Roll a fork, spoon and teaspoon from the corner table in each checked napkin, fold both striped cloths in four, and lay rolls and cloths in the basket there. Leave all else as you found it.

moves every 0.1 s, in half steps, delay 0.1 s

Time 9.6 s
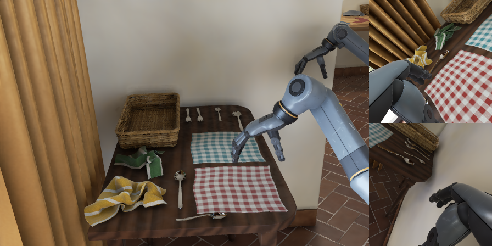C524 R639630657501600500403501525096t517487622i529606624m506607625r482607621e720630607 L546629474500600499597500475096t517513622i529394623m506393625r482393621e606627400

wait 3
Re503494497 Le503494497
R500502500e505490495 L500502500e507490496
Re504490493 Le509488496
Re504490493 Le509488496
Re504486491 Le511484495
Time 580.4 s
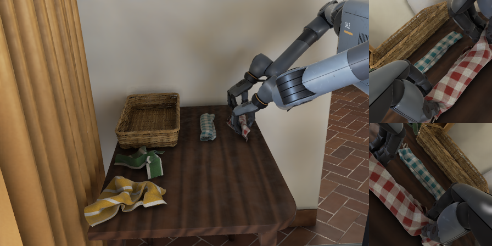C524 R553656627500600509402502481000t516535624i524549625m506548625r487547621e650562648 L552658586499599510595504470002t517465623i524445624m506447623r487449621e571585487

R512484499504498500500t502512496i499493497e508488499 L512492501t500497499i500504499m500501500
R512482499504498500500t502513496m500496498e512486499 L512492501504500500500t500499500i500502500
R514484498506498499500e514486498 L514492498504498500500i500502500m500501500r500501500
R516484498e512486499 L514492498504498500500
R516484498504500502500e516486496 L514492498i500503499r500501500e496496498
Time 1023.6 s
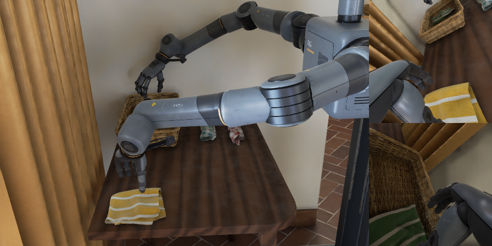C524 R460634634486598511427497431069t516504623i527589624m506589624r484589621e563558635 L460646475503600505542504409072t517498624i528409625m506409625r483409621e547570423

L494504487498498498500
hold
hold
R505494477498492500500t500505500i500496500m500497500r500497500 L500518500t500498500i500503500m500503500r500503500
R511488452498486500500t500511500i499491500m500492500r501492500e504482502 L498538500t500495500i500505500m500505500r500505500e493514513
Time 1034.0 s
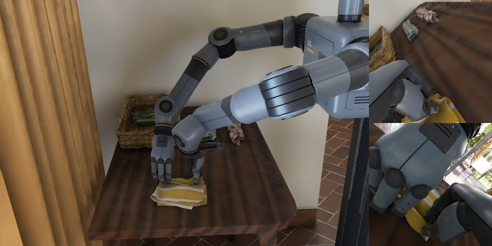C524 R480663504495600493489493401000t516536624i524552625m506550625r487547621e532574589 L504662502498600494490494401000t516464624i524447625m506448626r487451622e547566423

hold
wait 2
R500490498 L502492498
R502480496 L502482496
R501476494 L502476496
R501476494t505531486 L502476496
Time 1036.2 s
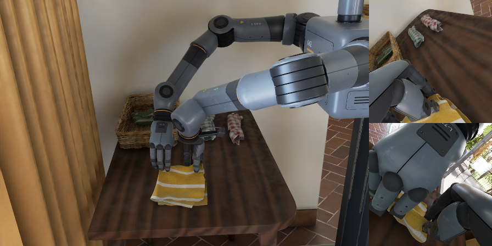C524 R480648500495600493490493401000t518540623i524553625m506549626r487547621e531563588 L504648499497600495490495401000t516464624i524447625m506448626r487452621e552558417

R501456472502496502500 L501456472506496501500
R500456482502494502500 L502456482506496501500
R499456492502494502500 L501454492504496504500e522476485
R498452498502496502500 L500452498504496504500e521474488
R498448500500498504500 L500450502506496503500
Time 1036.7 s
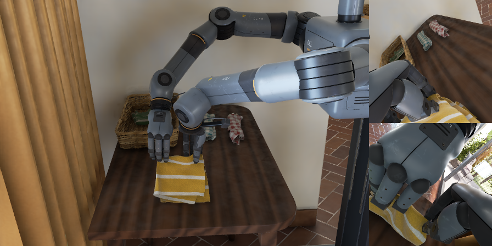C524 R479635493493600495495495400000t518540623i524553625m506549626r487547621e531554584 L504634492493600500494500400000t516464624i524447625m506448626r487452621e561552410

R500448502500498504500 L500448504508496503500
R499450506502496504500 L501450506508496503500
R497454508 L499454510509496505500
R497460510502498502500 L497460512509496505500
R496464515502498504500 L496464519509498505500
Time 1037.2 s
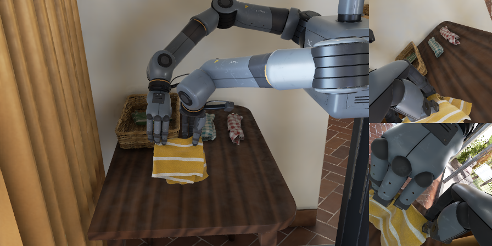C524 R479622494490599496497496400000t518540623i524553625m506549626r487547621e533546585 L504622494490599507498507400000t516464624i524447625m506448626r487452621e565549407

R494466521502496504500 L497468525509498505500
R495470529502496504500 L495470531509496505500e497488506
R494472535502498504500 L494472537507496505500
R493474545 L495476545507498505500
R492478549502498502500 L494478549509498505500
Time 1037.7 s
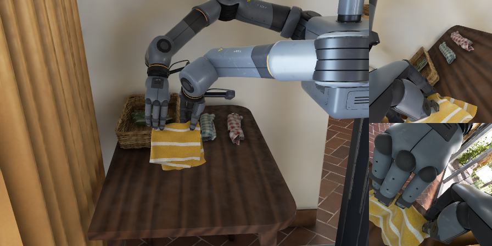C524 R477613501487599498500498400000t518540623i524553625m506549626r487547621e535541590 L502613501485598514500514401000t516464624i524447626m506448626r487452621e565546408

R492482553502498504500 L492482555509498505500
R492484553502498504500 L494486553509498505500
R496492535 L498492532
R497498512 L499496512
L500500500
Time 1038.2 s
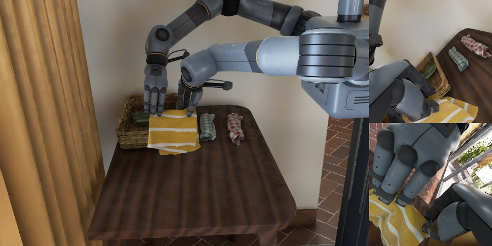C524 R476609514484599499501500400000t517540623i524553625m506549626r487547621e539538598 L500609515481596520501520402000t516464624i524447626m506448626r487452621e559546412

Le500492502
hold
hold
hold
hold
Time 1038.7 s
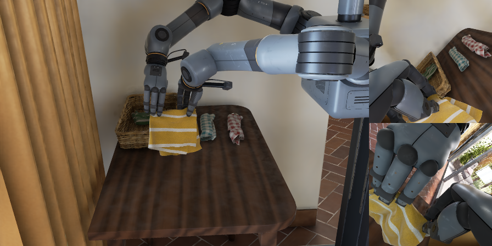C524 R475609514485599500501500400000t517540623i524553625m506549626r487547621e538538598 L500609514481596520501521402000t516464624i524447626m506448626r487452621e559545413

hold
hold
hold
hold
hold
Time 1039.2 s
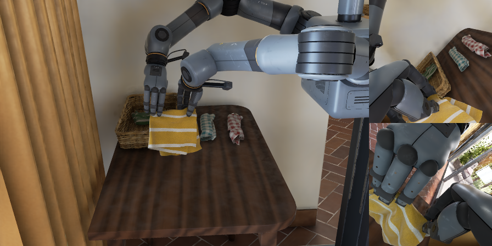C524 R475609514485599500501500400000t517540623i524553625m506549626r487547621e538538598 L500609514481596520501521402000t516464624i524447626m506448626r487452621e559545413

hold
hold
hold
hold
hold
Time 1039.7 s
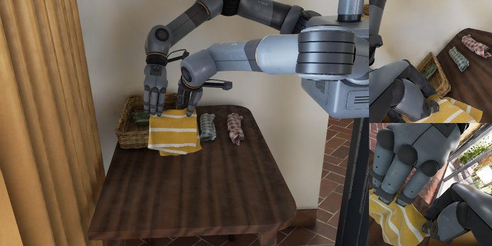C524 R475609514485599500501500400000t517540623i524553625m506549626r487547621e538538598 L500609514481596520501521402000t516464624i524447626m506448626r487452621e559545413

hold
hold
hold
hold
hold
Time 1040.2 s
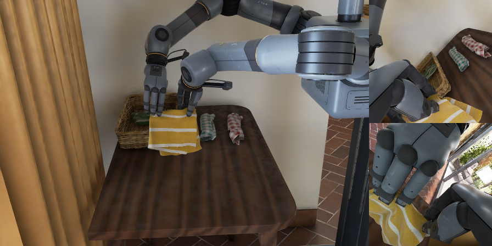C524 R475609514485599500501500400000t517540623i524553625m506549626r487547621e538538598 L500609514481596520501521402000t516464624i524447626m506448626r487452621e559545413

hold
R499494522500500502500 L499494522502498504500
R495488547 L495488545505498506500
R492486557500500502500 L494486555507500505500
R492488557502500504500 L492488555507498505500
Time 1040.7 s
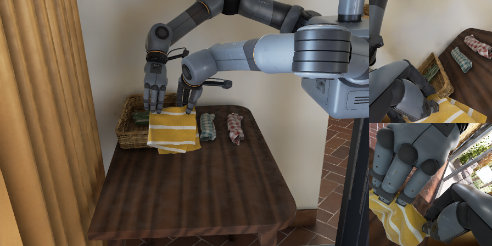C524 R475608518484599500501500400000t517540623i524553625m506549626r487547621e540538602 L500608519478595522501523403000t516464624i524447626m506448626r487452621e557544415

R492488553 L492488551507498505500
R490488552500500502500 L492486549507498505500e478482535
R490490552500500502500 L490490550507498505500e478476539
R490490553500500504500 L488490554507498505500
R488490554 L488490554507498505500
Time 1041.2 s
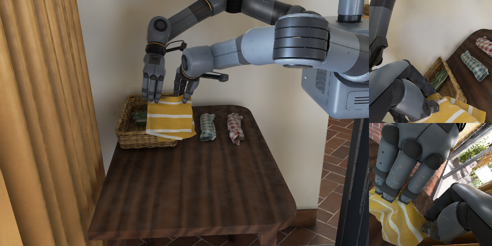C524 R472605534481598501501501400000t517540623i524553625m506549626r487547621e545537610 L497604534474593527502528404000t516464624i524447626m506448626r487452621e551540424

R488492552502498502500 L488492550507500505500e478496535
R486494552502500504500 L488496550507500505500e477518525
R486498552 L488498550509498505500e474534523
R486500550500500502500 L488498550509498505500e474546521
R484498552502498504500 L486498550507500505500e474556521
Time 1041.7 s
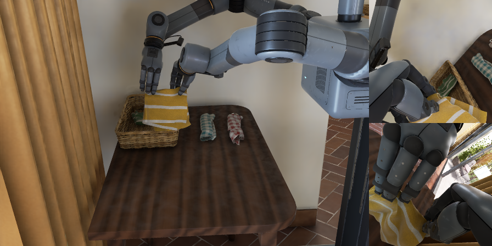C524 R469603548478598502501502400000t518540623i524553625m506549626r487547621e548538616 L493603549470590532502534406000t516464624i524447626m506448626r487452621e544542434

R482498552 L482500550507500505500e475556525
R482500550502500502500 L482500550507498505500e477552529
R479500549502500504500 L479500549508498503500
R479500549504500504500 L479500549508498503500
R478498551504500504500 L479498549507498505500
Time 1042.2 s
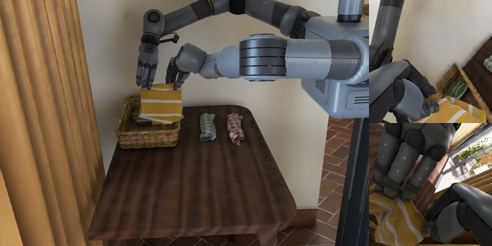C524 R464603562475597503502504400000t518540623i524553625m506549626r487547621e550540619 L488603563466586537501540408000t516464624i524447626m506447626r487452621e538554442

R478500551 L477500549507498505500
R477500549502500504500 L477502549506498503500
R477500549504500504500 L478500551506498503500
R480498551504500504500 L479500549509498505500
R479500549 L479500549509498505500
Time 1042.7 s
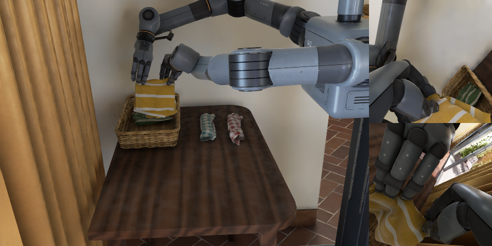C524 R457603577473596506502507400000t518540623i524553625m506549626r487547621e550543620 L482603577463583542501545411000t516464624i524447626m506447626r487452621e534562454

R479500549504500504500 L479500549506498503500
R479502549506500503500 L480500551506498503500
R480504551506500503500 L480502553506498503500
R480510553506500503500 L480508553504498504500
R480514553506500503500 L480514553504498504500
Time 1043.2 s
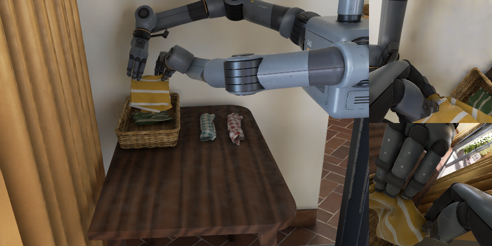C524 R451603592470595510502511401000t518540623i524553625m506549626r487547621e547547618 L476603592460579546501551414000t516464624i524447626m506447626r487452621e533569471

R482518550506500503500 L482518550504498504500
R485522546506500503500 L485520546504498504500
R488524538506500503500 L488524540504498504500
R492532531506500501500 L492530531
R495540525506500501500 L493538523502500502500
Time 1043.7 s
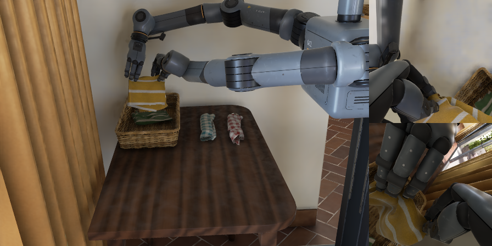C524 R447608604468593515501516401000t518540623i524553625m506549626r487547621e545552617 L472609604458576549501554416000t516464624i524447626m506447626r487452621e536573484

R496550519506500501500 L494548519502500502500
R498552514506500501500e494516497 L496552515502498502500
R499534506 L499534508
R500510500 L500512500
L500500496502500500500
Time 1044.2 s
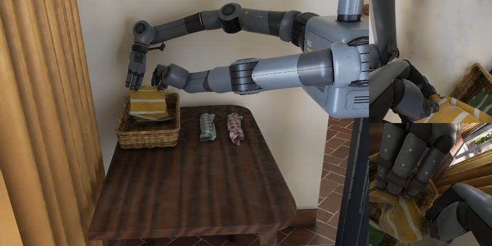C524 R446620609467592519502521402000t517540623i524553625m506549626r487547621e543557616 L471620610457575550501555417000t516464624i524447626m506447626r487452621e540578493

hold
L500500500500500500500
hold
hold
hold
